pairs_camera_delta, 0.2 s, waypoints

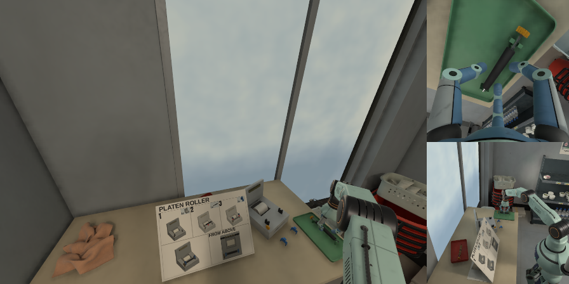R 600 453 786, 1 92 39, 96 -12 26, 46, tips 0 -31 147, 27 16 147, -27 16 147. Base. Camera 1609, 0 -92 -39

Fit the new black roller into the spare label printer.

position x=+0 y=+10 z=+4 rotation rx=+0.3 ry=-0.8 rz=+0.0 grip=-1 thumb thumb_x=+0 thumb_y=-1 thumb_z=+0 index index_x=+0 index_y=+0 index_z=+0 middle middle_x=+0 middle_y=+0 middle_z=+0 | base forward=+0 left=+0 turn_left=+0.0
